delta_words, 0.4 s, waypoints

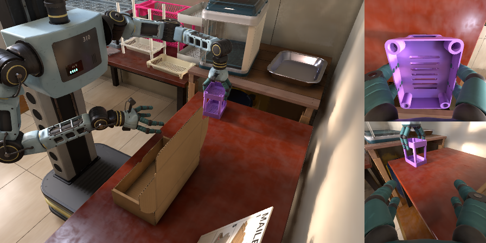R -101 651 854, 86 31 41, 43 0 -90, 104, tips 19 -60 131, 19 60 131, -19 60 131, -19 -60 131. L 174 644 1055, 0 100 0, -91 0 41, 81, tips 19 48 131, 19 -50 131, -19 -49 131, -19 49 132. Base. Camera 1352, 1 61 79, 100 -2 0

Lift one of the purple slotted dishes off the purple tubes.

R open 1t500500499i500500500m500501500r500500500 L left 10 up 31 near 10 cw 1 close 15t500464494i500556486m500555486r500445486 B500500500
